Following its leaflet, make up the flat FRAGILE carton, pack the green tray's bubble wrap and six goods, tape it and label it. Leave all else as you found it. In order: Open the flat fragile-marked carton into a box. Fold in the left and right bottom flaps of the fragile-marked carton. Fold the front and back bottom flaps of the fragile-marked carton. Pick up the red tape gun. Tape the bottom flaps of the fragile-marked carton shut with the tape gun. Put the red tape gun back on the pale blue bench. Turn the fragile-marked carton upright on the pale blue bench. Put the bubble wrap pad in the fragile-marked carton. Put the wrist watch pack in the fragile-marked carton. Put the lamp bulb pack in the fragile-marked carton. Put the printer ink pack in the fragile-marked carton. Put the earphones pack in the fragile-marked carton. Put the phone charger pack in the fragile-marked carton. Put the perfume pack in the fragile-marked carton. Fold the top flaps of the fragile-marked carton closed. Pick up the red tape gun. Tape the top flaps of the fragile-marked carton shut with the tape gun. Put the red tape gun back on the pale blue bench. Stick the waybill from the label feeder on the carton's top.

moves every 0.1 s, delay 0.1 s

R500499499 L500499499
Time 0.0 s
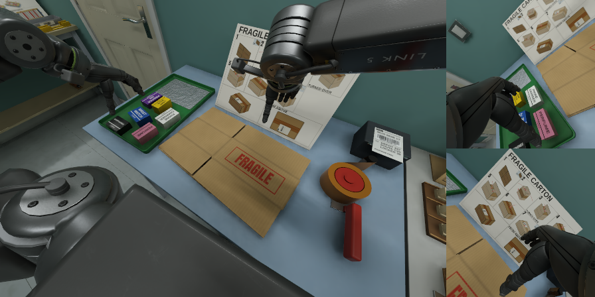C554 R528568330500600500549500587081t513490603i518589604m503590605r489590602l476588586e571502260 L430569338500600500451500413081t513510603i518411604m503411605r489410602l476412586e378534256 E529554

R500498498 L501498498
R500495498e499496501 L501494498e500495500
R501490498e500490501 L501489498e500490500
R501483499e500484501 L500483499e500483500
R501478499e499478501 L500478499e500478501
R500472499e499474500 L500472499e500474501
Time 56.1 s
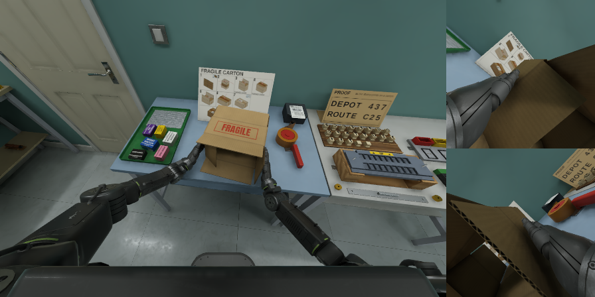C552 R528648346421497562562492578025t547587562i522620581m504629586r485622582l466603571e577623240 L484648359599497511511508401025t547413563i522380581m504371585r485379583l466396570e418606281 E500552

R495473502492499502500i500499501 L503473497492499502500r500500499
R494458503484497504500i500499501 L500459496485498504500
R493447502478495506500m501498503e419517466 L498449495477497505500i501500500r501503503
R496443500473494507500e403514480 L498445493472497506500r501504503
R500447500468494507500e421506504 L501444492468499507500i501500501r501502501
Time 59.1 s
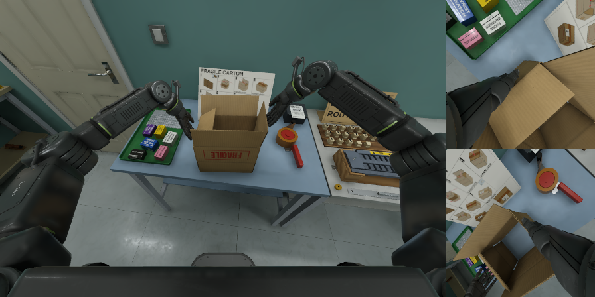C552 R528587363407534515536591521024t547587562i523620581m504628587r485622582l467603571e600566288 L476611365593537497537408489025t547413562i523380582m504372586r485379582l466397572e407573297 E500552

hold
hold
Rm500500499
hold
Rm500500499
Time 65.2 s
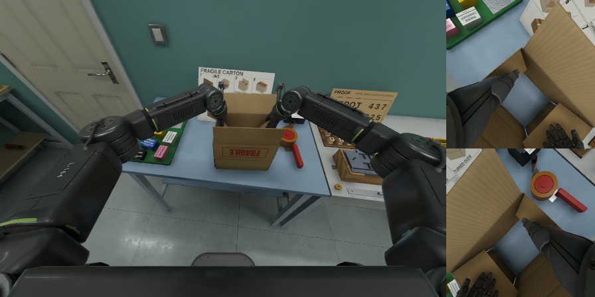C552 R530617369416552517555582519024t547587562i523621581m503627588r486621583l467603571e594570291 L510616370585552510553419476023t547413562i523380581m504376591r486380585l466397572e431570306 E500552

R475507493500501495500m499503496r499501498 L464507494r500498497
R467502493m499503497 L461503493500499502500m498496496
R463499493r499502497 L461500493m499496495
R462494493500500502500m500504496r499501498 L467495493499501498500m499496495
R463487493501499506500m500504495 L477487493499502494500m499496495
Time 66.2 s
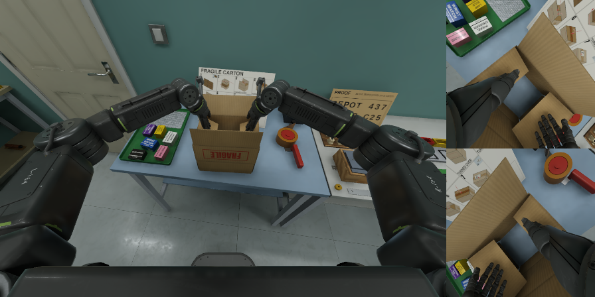C552 R508605365411543516546587521025t547587562i523621581m503629586r485622581l467603571e587569297 L496605366590543508544414475026t547413562i522379581m503369583r485378582l466397572e414568302 E500552

R498470498m500502498 L502470498m501501501
Rm500502498 Lm501502502
Rm500502498 Lm500503503
Lm500502502
hold
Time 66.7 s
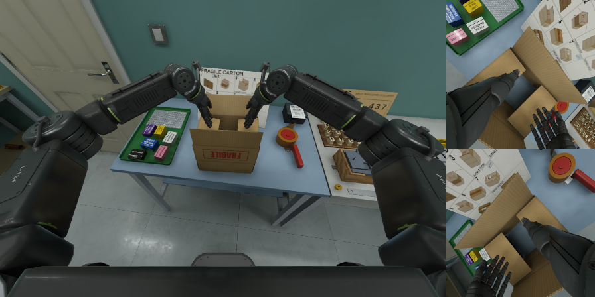C552 R507594365409538514540589522025t547587562i523621581m503630585r485622582l467603571e588566297 L497594366592539506539411474025t547413562i522380581m504370584r485378582l466397572e413563302 E500552

R500500499501499501500m500499500 L500500498500500499500
R505503502505495503500m500499501 L497502494500501498500
R511507506510491506500m500499501 L493505490500502498500
R515509508513487508500 L491507487500503497500
R517510509515486509500 L490508485500503497500
R518510510515486509500 L490508483500503497500
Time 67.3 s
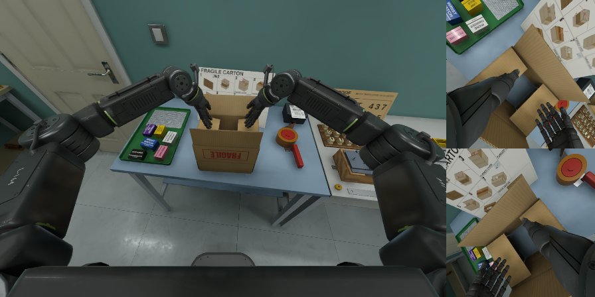C552 R510596367406532509533589532025t547587562i523621581m503629585r485622582l467603571e590569295 L495595364593536505536411474025t547413562i522380581m504371585r485378582l466397572e411565301 E500552

R516510512515487509500 L491508482500503497500
R510508515513489507500 L494507479500503498500
R504507517510490506500 L498505477500503498500
R495504520506493504500 L504503474499503499500
R489501523504495502500 L508501472499504499500
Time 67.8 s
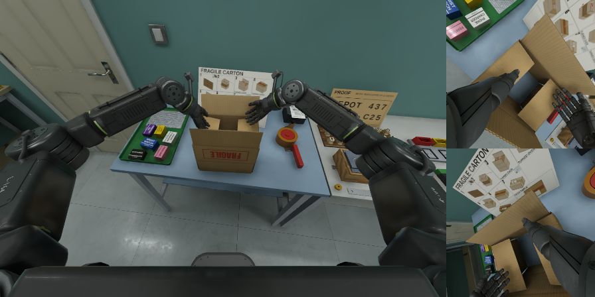C552 R515599372402521497516584552025t547587562i523621581m503629585r485622582l467603571e589575293 L493599357594533501532409473025t547413562i522380581m504371585r485378582l466397572e404568297 E500552

R484500523502497501500 L513500471500504500500
R482499522501498500500 L516500471500504500500
R480499519500498500500 L520499473500504500500
R478499515500498500500 L523499476e507498505
R477499512500498500500i501501499 L526499479500503500500
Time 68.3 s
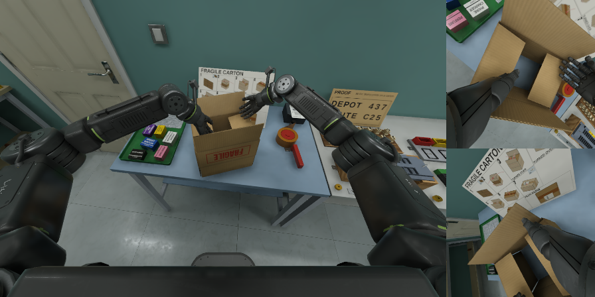C552 R510600380402519492511582555025t547587562i522620582m503629585r485622582l467603571e577575300 L497599347594533497531409471025t547413562i522380581m504371585r485378582l466397572e403569295 E500552

R476499510 L528499481500503500500
R476499508501498499500 L530499483500504500500l499499499
R475499506i501501499 L532500486500504500500
R474500504500498500500 L534499488500504500500l499501500
R475499502500498500500 L533499490500503500500l500502502
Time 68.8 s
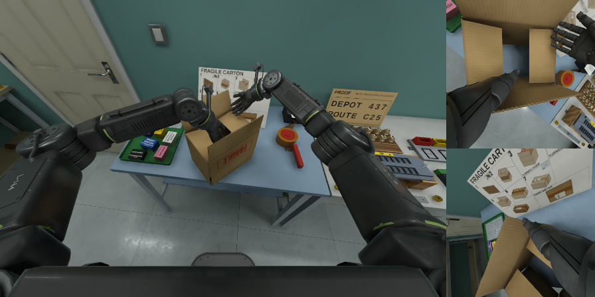C552 R500600386403519488510582556025t547587562i523621581m503629585r485622582l467603571e565572304 L509599339594533492529409470025t547413562i522380581m504371585r485378582l467396570e409569299 E500552

R482499500 L525499493l499501501
R490499499 Ll499500500
Ri500501499
hold
Ri500501498
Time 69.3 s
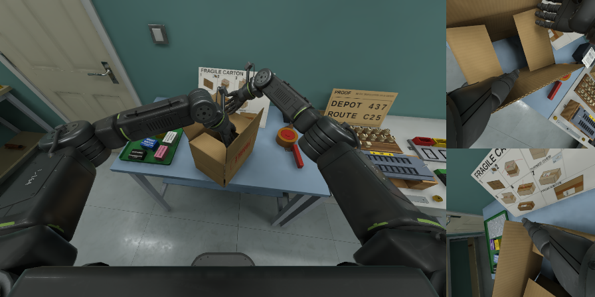C552 R493600387403519487509582556025t547587562i523621581m503629585r485622582l467603571e557571306 L518599336594533489528409469025t547413562i522380581m504371585r485378582l467396571e415570302 E500552

Ri500500499
R501496496i501500500 L498497498
R505482484498503498500e528495497 L485484500503501498500l499501501
R510466470496507496500i500502498 L470469502507502497500
R514454457494510494500 L458457505510503496500l501500500
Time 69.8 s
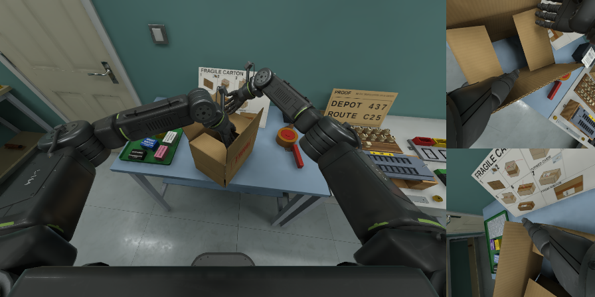C552 R493599387403519487509582556025t547587562i523621582m503629585r485622582l467603571e560571306 L517598336594533489528409469025t547413562i522380581m504371585r485378582l466397571e414569301 E500552

R516450450493511494500 L452453507511504496500l501500500
R518453447493514495500 L449456515510506495500
R520458447494516496500i500499501 L446462525509507495500
R523465448496520497500 L444470538508509496500
R526471447497523499500i500499501 L443476548508511497500
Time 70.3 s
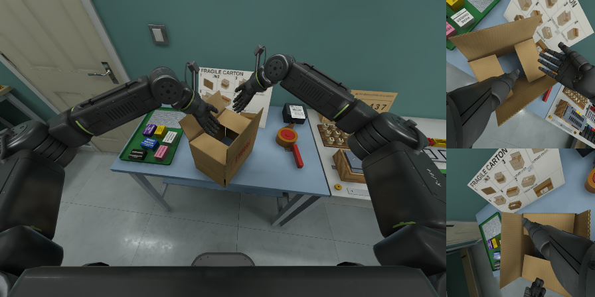C552 R500581370404526503525585546026t547587562i522622580m503629585r485622582l467603571e584563300 L498581342595529488520413455025t547413562i522380581m504371585r485378582l467397572e400564295 E500552

R528477446499524500500 L443483556507513497500
R528483445499524501500e541487469 L447490559506514497500e515490512
R524494445500517503500e537493468 L459502556504512495500e524488518
R518507447500510504500 L473514550502509495500e531490520
R512519459501504505500 L488524535500505495500e530498519
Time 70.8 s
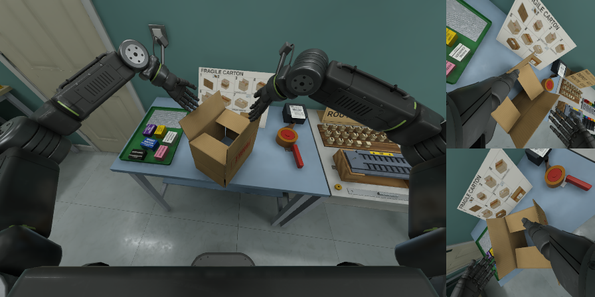C552 R510572350409527532538586534025t547587562i522621581m503629585r485622582l467603571e602557288 L477575363593526474508416446025t547413562i522380581m504371585r485378582l467397572e401561296 E500552

R506527473501500505500 L499530519499503496500
R500527488501498504500 L507528504499502497500
R493524498500498503500 L512522494
R486517506 L518512486
R480511512 L523503482500500499500
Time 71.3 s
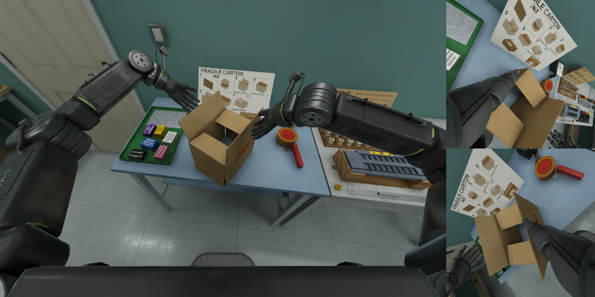C552 R512580340409522534534588534025t547587562i522621581m503629585r485622582l467603571e608562280 L475584371593520468500416446025t547413562i522380581m504371585r485378582l467397572e408563300 E500552

R477507516 L527499478
R474507517 L529498476
R475509517 L530502476m500500501
R476513516i500499501 L530508476
R478518515501500501500m501498502 L528515479r498502502
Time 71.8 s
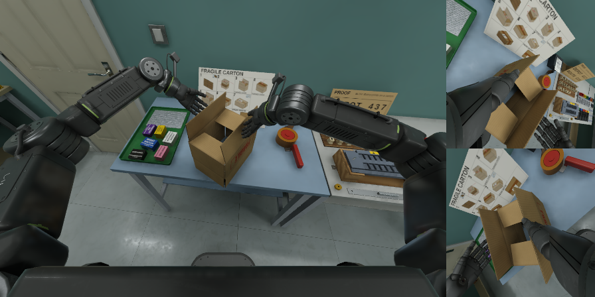C552 R504585346408522534533588534026t547587562i522621581m503630584r485622582l467603571e600565288 L485586364593520468499416446026t547413562i523380581m504370584r487377579l467397571e406565299 E500552

R481522514 L524520482m499503503
R484523512m500498502 L521524485m498504504
R488524509m500498503 L517526487m498503502r496502503
R491525507m501498503e489522501 L514528490m498501500r495503504
R493524505e490526498 L511527492m499499499
